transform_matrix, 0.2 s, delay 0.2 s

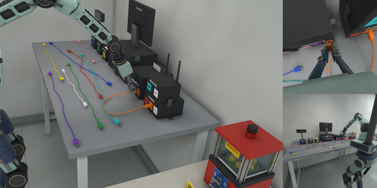R 692 -176 906, 42 5 -91, 2 -100 -5, 12. Base. Camera 154 -1349 1547, 40 79 -46, 91 -41 8
matrix: 0.907 0.016 0.421 0.692 -0.005 -0.999 0.049 -0.176 0.422 -0.047 -0.906 0.906; gripper: 0.012
base: 0.000 0.000 0.000

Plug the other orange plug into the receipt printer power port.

matrix: 0.901 0.015 0.433 0.699 -0.005 -0.999 0.046 -0.175 0.433 -0.044 -0.900 0.907; gripper: 0.000
